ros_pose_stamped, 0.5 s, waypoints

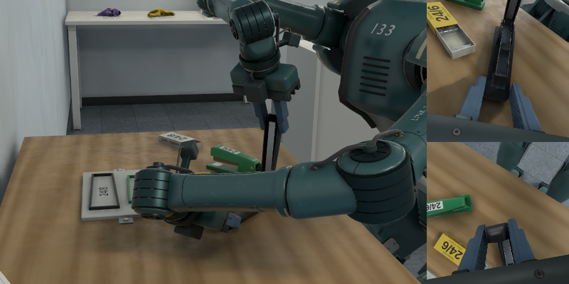R 293 9 145, -30 -28 -91, -71 70 1, 28. L 411 129 17, -60 -62 -50, -72 70 1, 33. Base. Camera 613 1060 445, -18 -94 -29, -98 19 1
right_pose: {position: {x: 0.2933, y: 0.0089, z: 0.1451}, orientation: {x: 0.379, y: -0.901, z: 0.075, w: 0.196}}
right_gripper: {position: 0.0284}
left_pose: {position: {x: 0.4106, y: 0.1287, z: 0.0166}, orientation: {x: 0.339, y: -0.798, z: 0.191, w: 0.460}}
left_gripper: {position: 0.0331}
base: {forward: 0.0000, left: 0.0000, turn_left: 0.000}

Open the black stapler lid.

right_pose: {position: {x: 0.2429, y: -0.0430, z: 0.0895}, orientation: {x: 0.370, y: -0.884, z: 0.103, w: 0.266}}
right_gripper: {position: 0.0235}
left_pose: {position: {x: 0.4109, y: 0.1294, z: 0.0168}, orientation: {x: 0.338, y: -0.799, z: 0.191, w: 0.458}}
left_gripper: {position: 0.0199}
base: {forward: -0.0002, left: 0.0000, turn_left: 0.000}
